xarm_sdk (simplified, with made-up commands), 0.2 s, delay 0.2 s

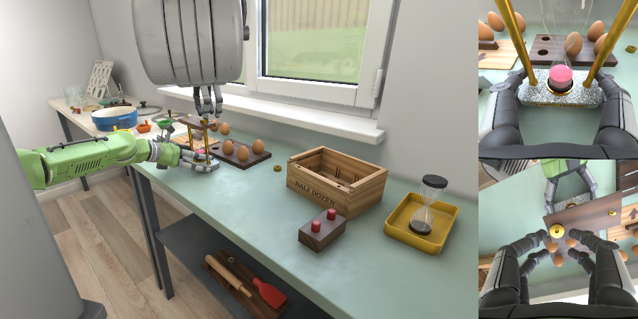R 528 -22 189, -1 0 -100, 76 65 -1, 33, tips 18 -25 147, 18 24 146, -18 24 146, -18 -24 146. L 533 39 30, 77 -48 -42, -52 -85 0, 102, tips 18 63 149, 18 -55 151, -18 -72 146, -18 79 143. Base. Camera -190 -322 390, 87 25 -43, 26 -96 -4
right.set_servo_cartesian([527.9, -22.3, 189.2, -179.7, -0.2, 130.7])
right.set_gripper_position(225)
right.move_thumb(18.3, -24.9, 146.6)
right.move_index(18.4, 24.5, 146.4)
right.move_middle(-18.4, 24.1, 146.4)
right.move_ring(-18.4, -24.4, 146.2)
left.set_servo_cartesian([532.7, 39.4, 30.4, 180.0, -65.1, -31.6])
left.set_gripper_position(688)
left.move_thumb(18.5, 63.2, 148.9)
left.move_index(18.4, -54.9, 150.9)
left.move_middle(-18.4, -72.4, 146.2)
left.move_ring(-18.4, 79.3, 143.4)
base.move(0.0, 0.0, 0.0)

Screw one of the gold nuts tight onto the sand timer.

right.set_servo_cartesian([534.2, -7.0, 189.1, -179.9, -0.1, 185.5])
right.set_gripper_position(224)
right.move_thumb(18.3, -25.0, 147.0)
right.move_index(18.4, 24.6, 146.3)
right.move_middle(-18.4, 23.9, 146.5)
right.move_ring(-18.4, -24.6, 146.1)
left.set_servo_cartesian([532.6, 39.2, 30.5, 179.9, -65.2, -31.5])
left.set_gripper_position(586)
left.move_thumb(18.5, 60.2, 148.9)
left.move_index(18.4, -38.9, 151.9)
left.move_middle(-18.4, -50.5, 151.3)
left.move_ring(-18.4, 50.2, 151.4)
base.move(0.0, 0.1, 0.0)
